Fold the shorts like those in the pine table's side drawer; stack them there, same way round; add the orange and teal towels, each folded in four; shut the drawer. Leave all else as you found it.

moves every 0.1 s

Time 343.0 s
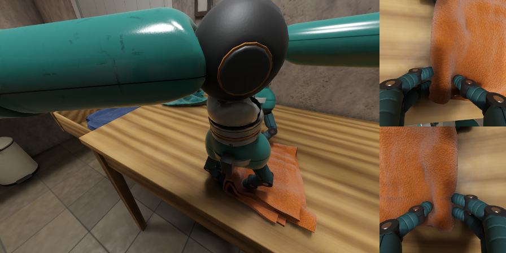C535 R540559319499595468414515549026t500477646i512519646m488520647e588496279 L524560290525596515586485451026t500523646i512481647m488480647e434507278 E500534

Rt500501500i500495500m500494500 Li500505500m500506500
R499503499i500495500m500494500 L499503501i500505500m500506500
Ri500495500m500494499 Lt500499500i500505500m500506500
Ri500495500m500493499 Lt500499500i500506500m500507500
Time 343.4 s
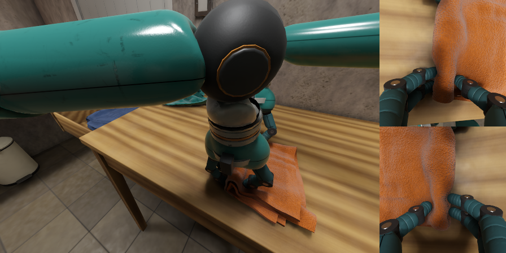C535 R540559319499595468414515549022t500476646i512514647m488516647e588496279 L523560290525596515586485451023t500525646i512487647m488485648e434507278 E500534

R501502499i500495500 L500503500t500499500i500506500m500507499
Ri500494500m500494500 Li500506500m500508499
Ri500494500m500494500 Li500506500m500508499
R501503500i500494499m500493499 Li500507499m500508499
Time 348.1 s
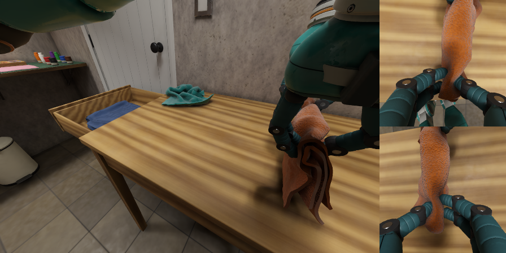C535 R559530312491596472415508551007t500480644i512503646m488505646e611479271 L541531285520596519586492449008t500523645i512499646m488497646e457490284 E500534

R523485493501501502500e520482485 L522485493501502502500
R525488492500502502500 L523487493501502502500
R526491492500502502500 L524489493501502502500
R527490492501502502500 L525489493502502501500
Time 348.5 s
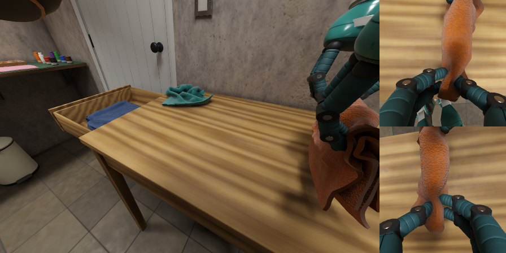C535 R569524309488596473416504554007t500480644i512503646m488505646e619473264 L550525282518596520584496446008t500523645i512499646m488497646e468485282 E500534

R527491491501502502500 L526491492501502501500
R526491491501502501500 L526491492501503501500
R527491492501502501500 L526490493501503502500e526484489
R526491492501502501500 L525491493501502502500e525484488
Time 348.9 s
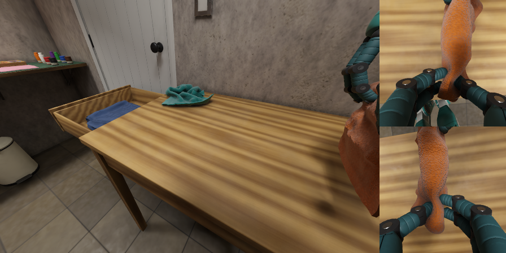C535 R581520306485596475417501556007t500480644i512503646m488505646e627469255 L562521279516596521582498443008t500523645i512499646m488497646e480479278 E500534

R522493493501502501500 L520492494501502501500
R515495495500502501500 L514495496
R507497498t500525489 L507497498501501500500
hold
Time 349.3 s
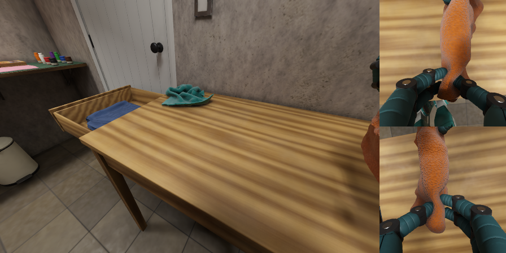C535 R587518304483596476419500558007t500480644i512503646m488505647e630467250 L568518277516596522581500442008t500523645i512499646m488497646e486476274 E500534

R500500500
hold
hold
hold
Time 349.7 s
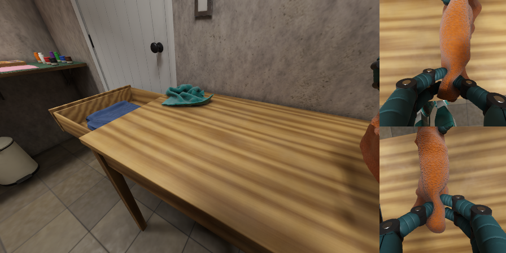C535 R587517304483596476419500558007t500480644i512503646m488505647e630467250 L568518277516596522581500442008t500523645i512499646m488497646e486476274 E500534

hold
hold
hold
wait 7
B501502500
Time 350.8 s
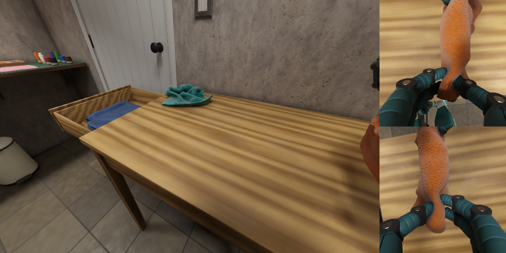C535 R587518304483596476419500558007t500480644i512503646m488505647e630467250 L568518277516596522581500442008t500523645i512499646m488497646e486476274 E500534

B502505500
B503508500
B503510500
B504513500
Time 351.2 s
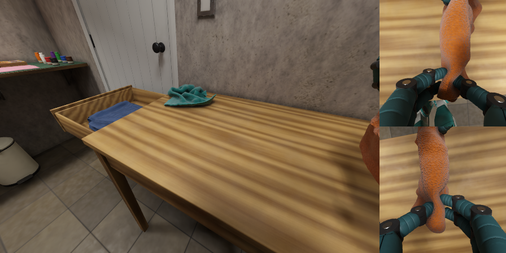C535 R587518304483596476419500558007t500480644i512503646m488505647e630467250 L568518277516596522581500442008t500523645i512499646m488497646e487476274 E500534

B506515500
B507518500
B507520500
B508522500
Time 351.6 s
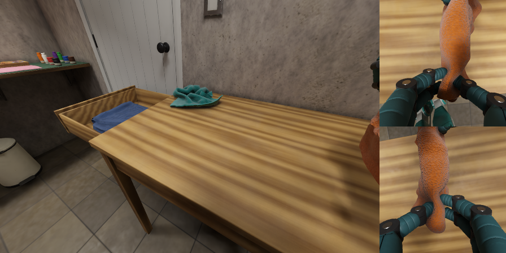C535 R587518304483596476419500558007t500480644i512503646m488505647e631467249 L568518277516596522581500442008t500523645i512499646m488497646e488476274 E500534

B509524500
B510526500
L500500501 B510528500
B511530500
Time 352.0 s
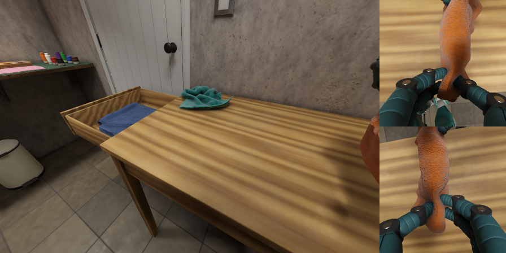C535 R587518304483596476419500558007t500480644i512503646m488505647e631467249 L568519277516596522581500442008t500523645i512499646m488497646e488476274 E500534

B512532500
R500500500 B512534500
B513535500
B513536500
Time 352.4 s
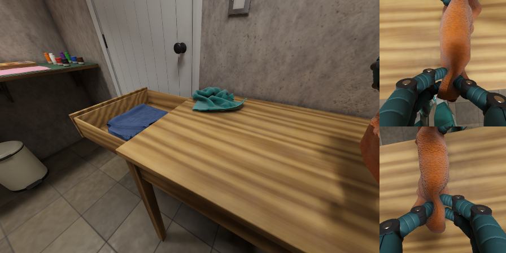C535 R587518304483596476419500558007t500480644i512503646m488505647e632467249 L568518277516596522581500442008t500523645i512499646m488497646e488476274 E500534

B514537500
B514538501
B515539501
B515540500
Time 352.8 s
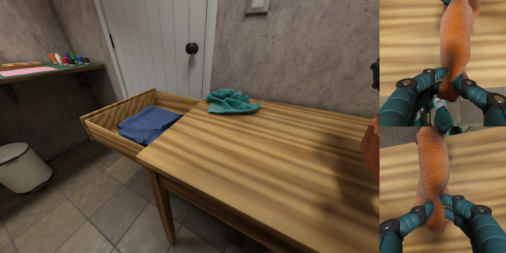C535 R587518304483596476419500558007t500480644i512503646m488505647e632467249 L568518277516596522581500442008t500523645i512499646m488497646e489476274 E500534

B515541500
B514541500
B515540500
B515540500
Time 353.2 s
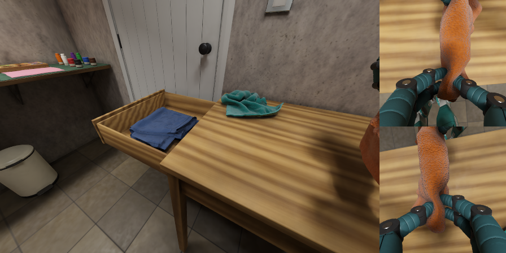C535 R588518304483596476419500558007t500480644i512503646m488505647e632467249 L568518277516596522581500442008t500523645i512499646m488497646e489476274 E500534

B515540500
B515540500
B514539500
B514539500
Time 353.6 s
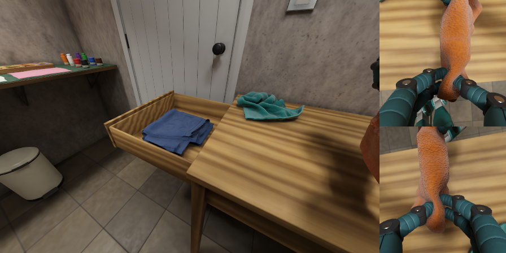C535 R587518304483596476419500558007t500480644i512503646m488505647e632467249 L568518277516596522581500442008t500523645i512499646m488497646e489476274 E500534

B514538500
B514536500
B513535501
B512534501
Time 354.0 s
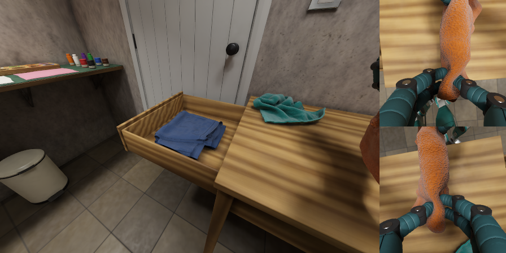C535 R587518304483596476419500558007t500480644i512503646m488505647e632467249 L568518277516596522581500442008t500523645i512499646m488497646e488476274 E500534

B512532500
B511531500
B510529500
B510527500
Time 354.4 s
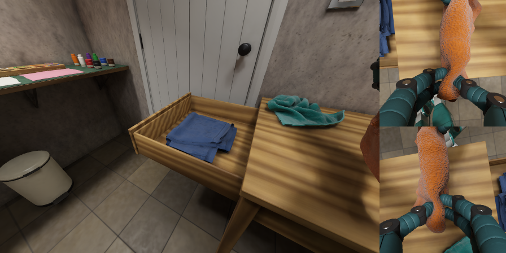C535 R588518304483596476419500558007t500480644i512503646m488505647e631467249 L568518277516596522581500442008t500523645i512499646m488497646e488476274 E500534

B510525500
B509523500
B507520500
B506518500
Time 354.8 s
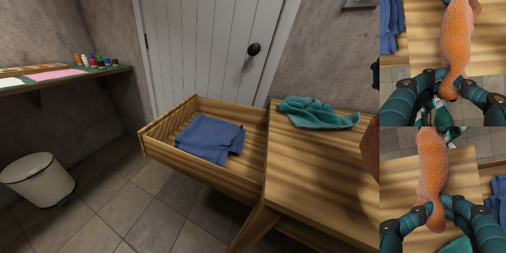C535 R588518304483596476419500558007t500480644i512503646m488505647e631467249 L568518277516596522581500442008t500523645i512499646m488497646e488476274 E500534

B506516500
B505514500
B504511500
B503508500
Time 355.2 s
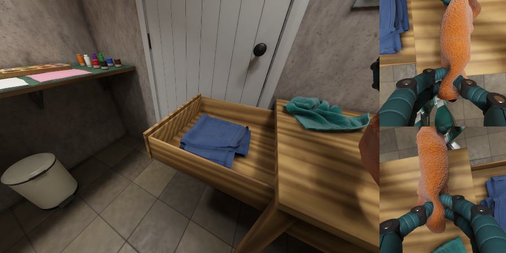C535 R588518304483596476419500558007t500480644i512503646m488505647e630467250 L568518277516596522581500442008t500523645i512499646m488497646e487476274 E500534

B502505500
B501503500
B503502501
B511504503
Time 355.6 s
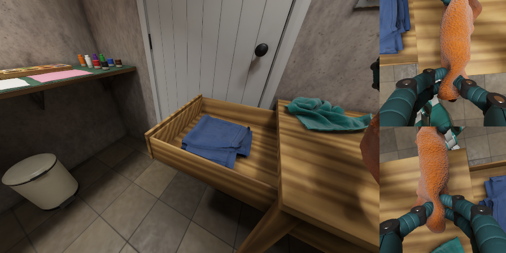C535 R587518304483596476419500558007t500480644i512503646m488505647e630467250 L568518277516596522581500442008t500523645i512499646m488497646e487476274 E500534

B523508506
B535513510
B545518513
B552521515
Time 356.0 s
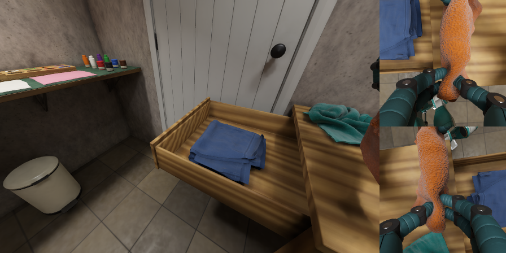C535 R587518304483596476419500558007t500480644i512503646m488505647e631467246 L568519277516596522581500442008t500523645i512499646m488497646e488476272 E500534

B557522516
B560523516
B559523516
B556522516
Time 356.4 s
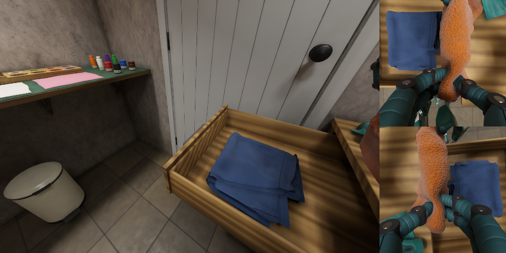C535 R587518304483596476419500558007t500480644i512503646m488505646e631467246 L568518277516596522581500441008t500523645i512499646m488497646e488476271 E500534

B551520515
B543517512
B533513509
B522508507
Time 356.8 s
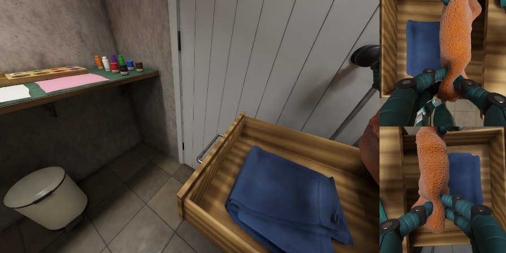C535 R588518304483596476419500559007t500480644i512503646m488505646e631467248 L568518277516596522581500441008t500523645i512499646m488497646e487476273 E500534

B510503503
hold
hold
hold
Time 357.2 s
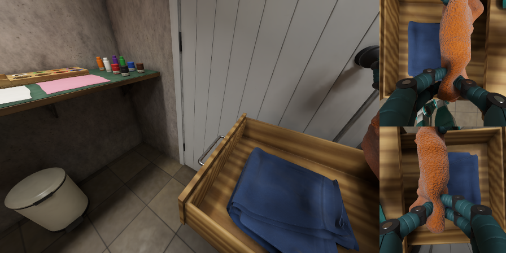C535 R587518304483596476419500559007t500480644i512503646m488505646e630467250 L568518277516596522581500441008t500523645i512499646m488497646e486476275 E500534

hold
hold
hold
hold
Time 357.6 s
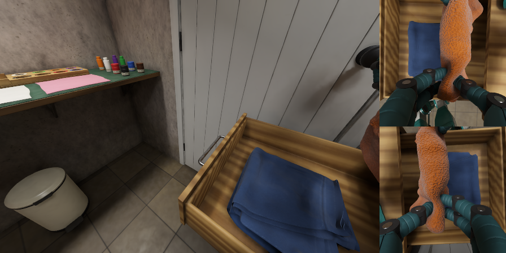C535 R587518304483596476419500559007t500480644i512503646m488505646e630467250 L568518277516596522581500441008t500523645i512499646m488497646e487476274 E500534

hold
hold
hold
E497500
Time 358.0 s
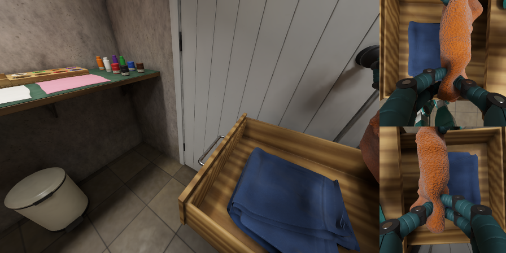C535 R587518304483596476419500559007t500480644i512503646m488505646e630467250 L568518277516596522581500441008t500523645i512499646m488497646e486476274 E500534

E480503
E449507
E415511
E389515
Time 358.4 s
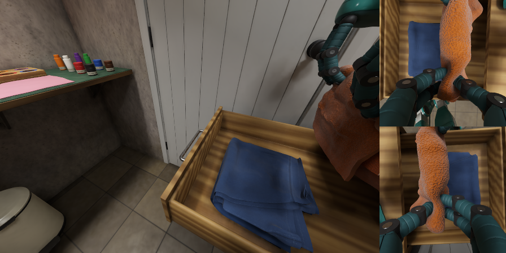C537 R568517322489596473408500539007t500480644i512503646m488505646e622466279 L556518292510596525592500461008t500523645i512499646m488497646e477475270 E487536

E378516
E385515
E410512
E445507
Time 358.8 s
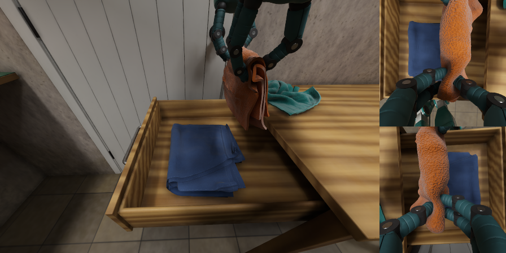C540 R520516343502596471400500493007t500480644i512503646m488505646e587465328 L522517310498596527600500506008t500523645i512499646m488497646e461474256 E460540

hold
hold
hold
hold
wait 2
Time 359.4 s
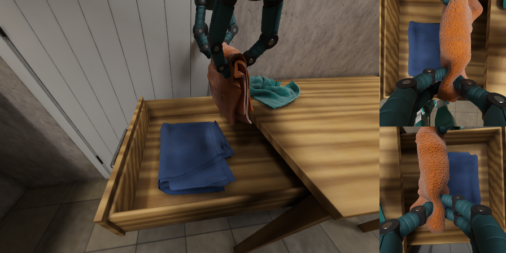C541 R513516344504596471401500488007t500480644i512503646m488505646e581465333 L517516311496596527599500512008t500523645i512499646m488497646e459474254 E457540

R501504500 L501504501
R501509501 L502509501
R502515502 L502515502
R503519503 L503519503
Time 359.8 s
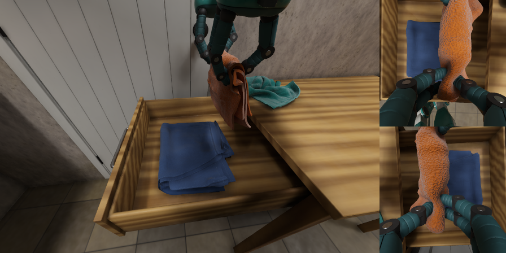C541 R514520344504596471401500488007t500480644i512503646m488505646e581466333 L518521312496596527599500512008t500523645i512499646m488497646e460476254 E457540

R503521503500499500500 L504521502
R503521503 L504521502500499500500
R503521502 L503521503
R503521502 L503521503
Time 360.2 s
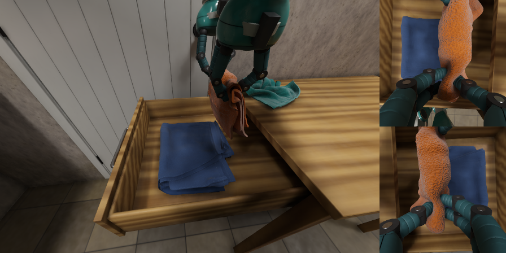C541 R515529345504596471401500487007t500480644i512503646m488505646e582470333 L519530313496596527599500513008t500523645i512499646m488497646e462480253 E457540

R503521503 L504521502
R503521503 L504521502
R503521502 L503521503
R503520502500499500500 L503520503
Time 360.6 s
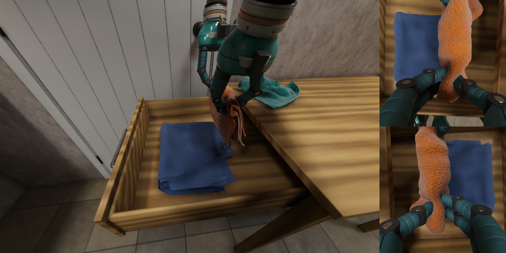C541 R517539347504596471401500487007t500480644i512503646m488505646e582473332 L521540314496596527599500513008t500523645i512499646m488497646e465485252 E457540

R503520502 L503520502501499500500e504507498
R502521502 L503521502e504507498
R501521502 L501521502e504508498
R500521501 L500521501e503509497
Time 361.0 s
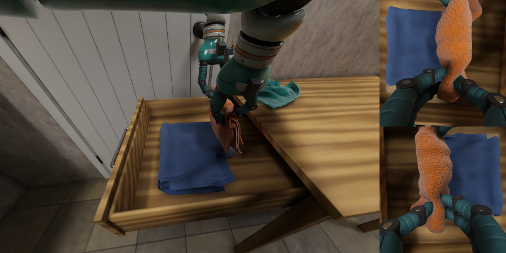C541 R517548347504595471401500486007t500480644i512503646m488505646e581477332 L522548315496596527599500514008t500523645i512499646m488497646e467488251 E457540

R499520501 L499520500
R497521500 L498521500500500499500
R495520499 L495520500
R493519499501499499500 L492519499500500498500
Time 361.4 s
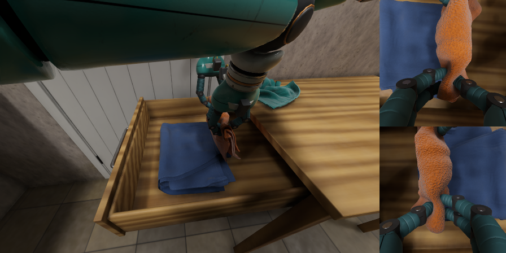C541 R516556347504596471401500486007t500480644i512503646m488505646e579482332 L521557315497596527599499514008t500523645i512499646m488497646e467493250 E457540

R490518499501499497500 L490518498501500497500
R488517499501500495500 L488517498501500495500
R486515499501500495500 L486516498501500494500
R485515498501500495500 L484515498500500495500t500486495i500510495m500510495
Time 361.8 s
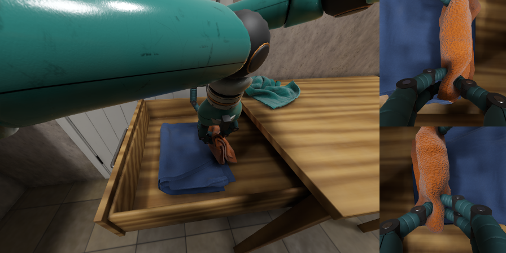C541 R511564347511595472401507486007t500480644i512503646m488505646e571488332 L515565314504596529599492514008t500523645i512499646m488497646e461498247 E457540

R483514498501500495500 L484514498500500495500t500488496i500509496m500509496
R483514498501500495500m500480489 L484513498501500495500
R482513498501500495500 L482513497501500495500e479507491
R482512497501500495500 L482512497500500495500
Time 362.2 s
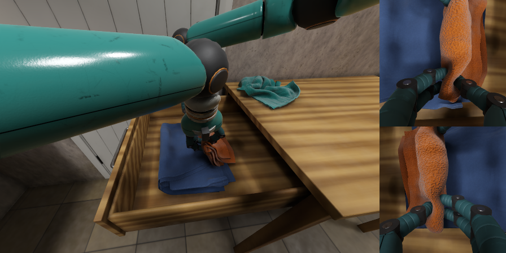C541 R503570346518595473402515486007t500479645i512502645m488505646e560492332 L508570313510595530598485514007t500523645i512500646m488498646e452503243 E457540

R482511497501500496500 L482512498500500495500
R482512497501500496500 L483512497500500495500
R482512498501500496500 L482512498501500496500t500487496
R482512498501499496500 L481512498501500496500
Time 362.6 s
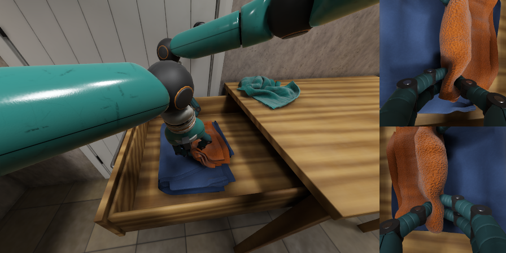C541 R496575345524594474403521487007t500479645i512502645m488504646e548496330 L501576312516594530597479513007t500523645i512500646m488498646e445506238 E457540

R482512497500499495500 L481512497500500496500
R482512498501500496500t500526488 L483511498500500495500i500509496
R486510498501500497500 L486510498501500496500
R490507499501500497500 L490507499501500498500
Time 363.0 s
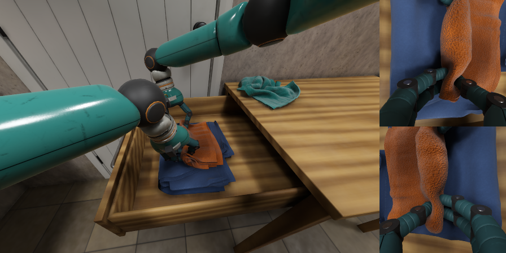C541 R489579344529592475405527486007t500479645i512502645m488504646e536499326 L494580311522592531595473513007t500523646i512500646m488498646e440510234 E457540

R495504500 L495504499500500499500
hold
L500500500
R500500500
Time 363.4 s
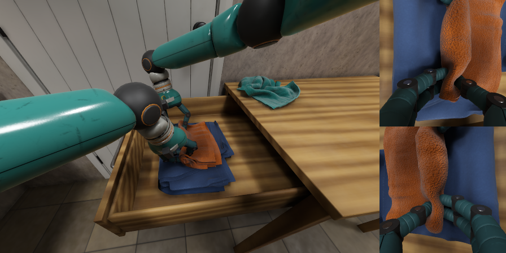C541 R488580344530592475405528486007t500479645i512502645m488504646e532499324 L493581311522592531595472513007t500523646i512500646m488498646e439510233 E457540

hold
hold
R499499500499500501500t500523490i500486492m500485492 L499500500t500489496i500505497m500505497
R498498500t500509496i500504499m500502498 L498499500500500501500t500498498i500489500m500490500
R498498500500500501500t500492500i500524501m500521501 L497498500500500502500t500508500i500473501m500479501
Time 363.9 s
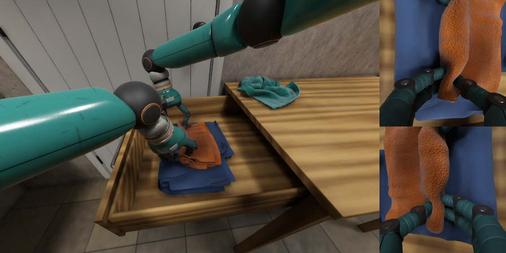C541 R488580344529592475405526486011t500479644i512506645m488508646e533499325 L493580311521593531596474513013t500523645i512494646m488492646e439510233 E457540

R497498499500500502500t500486501i500530501m500523501 L498498499t500512501i500470501m500475501
Rt500483501i500529500m500527500 L498498499500500501500t500513501i500475500m500475500
R498499500500500501500t500490501i500515500m500516500 L498499500500500502500t500506500i500487499m500485500
R497498500500500502500t500497500i500505500m500507500 L497498500
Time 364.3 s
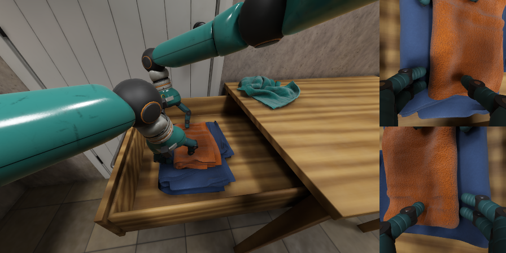C541 R487579343527593475404524486054t500464645i512535646m488534646e533499325 L492580311519593531596476513052t500536646i512467646m488467647e438509233 E457540

R497498500i500499500 L497498500499500501500m500498500
R498498500499501501500t500501500 L497498500499500502500
R497498499499500501500 L498498500500500502500
R497498499500500502500 L498498500
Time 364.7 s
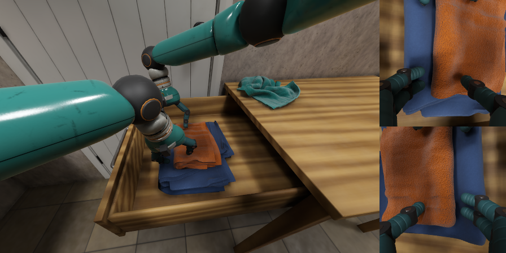C541 R486578343525593474403522486053t500465645i512534646m488534647e534499325 L490579311517594530597478513052t500535646i512466646m488466647e438509234 E457540

R497498499500500502500 L497498499500500501500
hold
hold
hold
R499492500500500501500t500505500i500495500m500495500e504493505 L499490500500500502500t500492500i500508500m500505500e496492504
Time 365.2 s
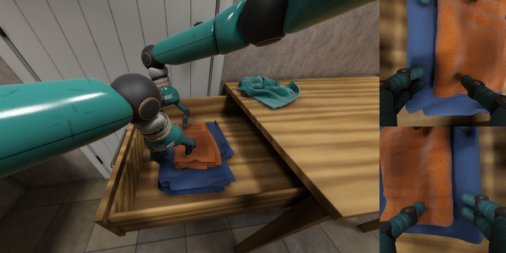C541 R485578343524594474403521486053t500465645i512534646m488534647e534499326 L490579311516594530597479513052t500535646i512466646m488466647e438508233 E457540

R498482500500500502500 L497478500500500503500t500490500i500510500e493485506
R496471501500500504500t500505500m500495500 L495467499499500504500t500495500i500504500m500505500e490480507
R493465499499500505500t500505500i500496500m500495500 L492461497499500506500t500495500i500504500m500505500
R490463498501499507500t500505500i500496500m500495500 L487462493500505509500m500505500
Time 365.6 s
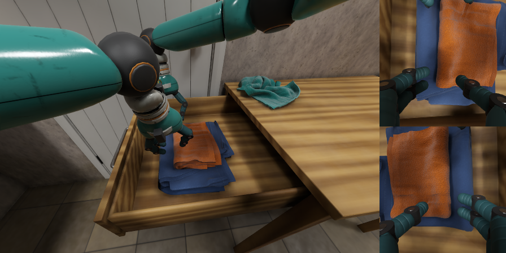C541 R483567343519595473402516486042t500470645i512529646m488529647e539493329 L487566310510595530598485513038t500527646i512473646m488472647e434500236 E457540

R486463498503498509500t500501500i500500501m500499500 L483466490500509511500t500497499i500501500m500502499
R483466498504497510500t500506498i500496499m500496499 L480470488500511512500t500492498i500506499m500506499
R480467498505497511500t500501500i500497500m500499500 L479472488501512512500t500500501i500501500m500502500
R478467498505497512500t500504499i500497499m500497499 L478473487501513512500t500502501e481473497
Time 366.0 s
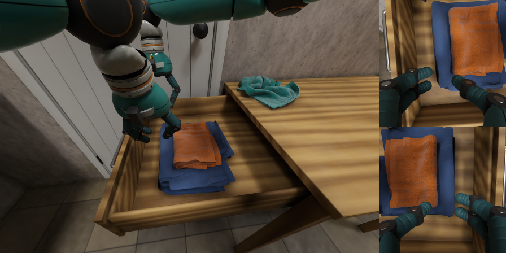C541 R476552342505598480402502483033t500475645i512526646m488525646e544487333 L479552305499595530600502498028t500522645i512477646m488477646e426490236 E457540

R477468497505496512500t500507499i500495499m500494499 L477474486500512512500e482472496
R476472497505496511500t500499501i500500501m500500501 L475476486500511512500e482475493
R473477496505497510500t500496501i500501501m500502501 L472480486500511511500e480478489
R469484495504497509500 L466485485500510510500e477481484
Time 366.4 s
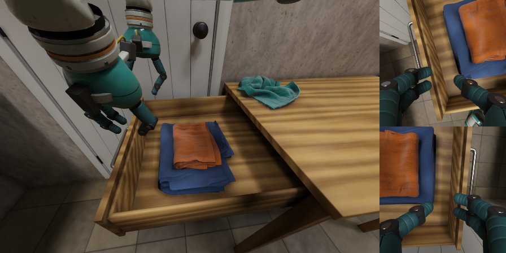C541 R465539341490599487403487477031t500476645i512524647m488524647e544483334 L468542299488594532596519481032t500525646i512476646m488476646e418480233 E457540

R465488494504497508500 L460490484500509509500e474485478
R463492493504498508500 L457494484500508508500e473487474
R462494493504498508500 L456495484500508508500e474487471
R462496493503498507500 L457495484501508508500e476487469
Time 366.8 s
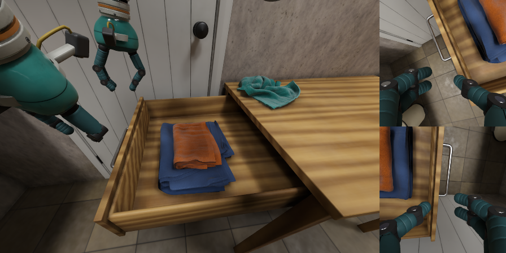C541 R449535338479597492406477473034t500474645i512525647m488525647e536482332 L450538292480592535590531469032t500525646i512476646m488476646e407473222 E457540

R462495493503498507500 L457495483501508508500e477487468
R462496493503498507500 L456496483500508508500
R462496494504498508500 L455495484500508508500
R461494494504498508500 L456495484500508508500
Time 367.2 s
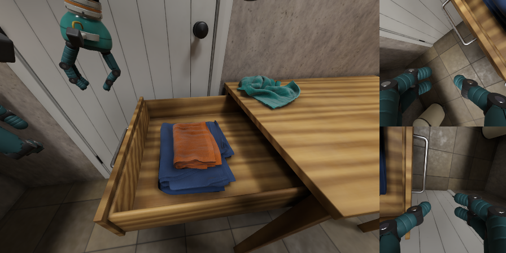C541 R432533335469595495410469468034t500474645i512525647m488525647e525482328 L431536285474588539581542458032t500525646i512476646m488476646e398468208 E457540

R463495493504498507500 L458496483500507508500
R470496494503498506500 L465496486500506506500e490489471
R479498496502499504500 L475497491500505504500e494490479
R489499499501499503500 L487498496
